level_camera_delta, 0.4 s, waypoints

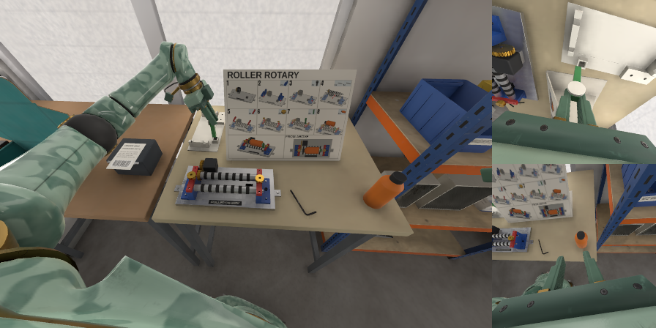R 383 202 156, -9 82 57, 99 0 16, 34. L -115 369 525, 39 92 -4, 8 1 100, 13. Base. Head 20 49. Camera 487, 0 76 65, 100 0 0

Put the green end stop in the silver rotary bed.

R500500500 L505450413500500500487 B500500500 E500500
